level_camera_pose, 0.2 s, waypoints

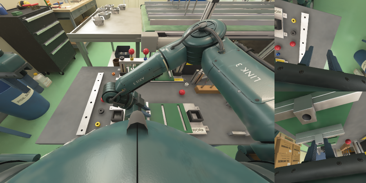R 51 410 197, 68 73 -1, 0 1 100, 22. L -370 246 205, 0 100 0, -100 0 0, 41. Base. Head 0 52. Camera 477, 0 78 62, 100 0 0
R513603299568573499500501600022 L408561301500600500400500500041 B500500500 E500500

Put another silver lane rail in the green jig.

R513604299568573499500501600000
